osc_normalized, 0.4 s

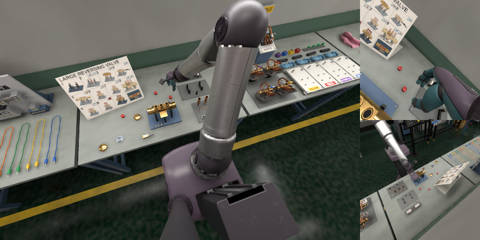R 561 13 179, 2 1 -100, 99 17 2, 36, tips 15 21 125, 24 72 125, 7 72 126, -10 40 66, -21 39 60. Base. Camera 3 135 823, 44 -14 -89, -30 -95 0

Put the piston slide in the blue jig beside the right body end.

[0.424, -0.431, -0.001, -0.001, -0.002, -0.076, 0.25, 0.000, 0.000, 0.000, 0.000, 0.000, 0.000, 0.000, 0.000, 0.000, 0.000, 0.000, 0.000, 0.000, 0.000, 0.000, 0.000, 0.000, 0.000]
